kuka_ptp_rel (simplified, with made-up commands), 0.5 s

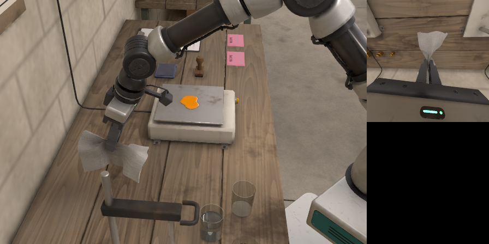R joints -27 37 19 87 -21 40 20, 516 412 1050, 27 19 -94, -58 82 0, 7. Torso joints 259. Camera -204 774 1716, 61 -51 -60, -64 -77 0

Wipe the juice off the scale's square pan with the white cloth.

PTP_REL {A1 9.54, A2 -3.75, A3 -0.88, A4 5.98, A5 3.25, A6 -2.19, A7 -4.85}
GRIP(4.9)
